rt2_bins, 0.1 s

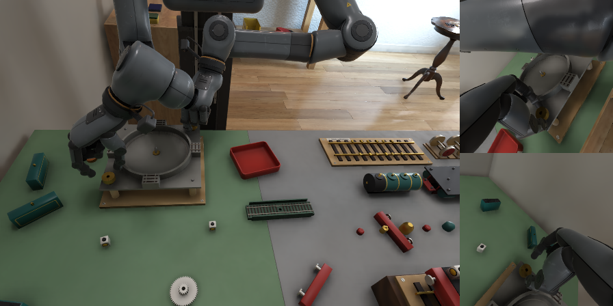R 528 -271 102, 0 -1 -100, 9 -100 1, 18, tips 16 22 123, 26 70 125, 6 44 75, -13 40 67. L 380 -79 80, 1 -1 -100, -88 47 -1, 9, tips 18 -28 124, 25 -62 125, 6 -45 64, -14 -43 57. Base. Camera 903 -113 510, -68 18 -71, 17 98 9

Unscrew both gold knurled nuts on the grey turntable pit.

0 129 129 128 128 128 128 206 128 128 128 128 128 128 128 128 128 128 128 128 128 128 128 128 128 128 255 128 128 128 128 128 128 128 128 128 128 128 128 128 128 128
